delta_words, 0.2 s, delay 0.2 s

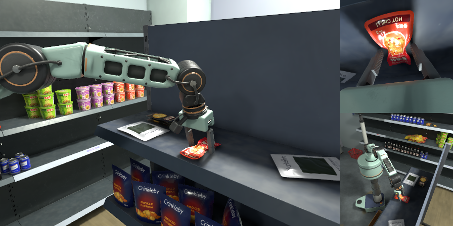R 89 311 654, 18 96 21, -75 0 66, 62. Camera 322, -1 29 96, 100 2 0

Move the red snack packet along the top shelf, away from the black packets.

R left 3 up 17 near 2
